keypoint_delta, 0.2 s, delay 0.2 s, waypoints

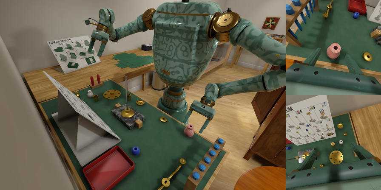R -277 234 814, -36 86 -36, -69 1 73, 110. L 263 497 493, -52 70 -49, -69 0 72, 78. Base. Camera 546, 1 54 84, 100 -3 0

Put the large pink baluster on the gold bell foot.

R500500500 L486527487500501502500503502 B500500500
